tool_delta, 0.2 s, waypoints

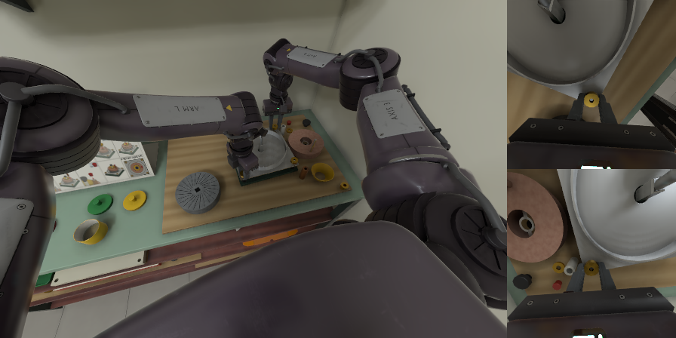R 95 504 593, 0 100 0, -98 0 -18, 26. L -36 505 339, 0 100 0, 61 0 -80, 26. Base. Head -25 54. Camera 1440, 0 82 58, 100 0 0

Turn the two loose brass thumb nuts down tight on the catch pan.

R500500500500500539474 L500501500500500500474 B500500500
